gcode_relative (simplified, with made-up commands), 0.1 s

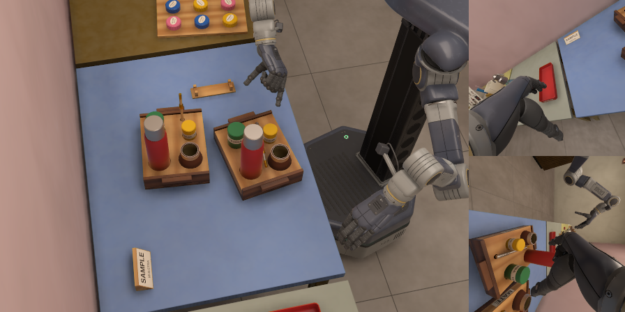R 460 -48 214, 60 22 -77, -35 94 0, 71, tips 15 -12 123, 15 106 124, 7 43 74, -10 41 66, -22 39 59. L 486 462 261, 0 0 -100, -100 0 0, 96, tips 15 12 123, 21 -106 124, 4 -106 125, -13 -107 122, -28 -104 102. Base. Camera 1120 920 1657, -28 -47 -84, -87 49 1

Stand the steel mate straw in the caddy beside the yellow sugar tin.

T1 G91 G1 X2.8 Y0.0 Z2.9 A-0.2 B0.7 C-3.0 S51.5
T1 M100 (thumb) 1.0 2.9 -2.0
T1 M100 (index) 0.0 -4.0 0.0
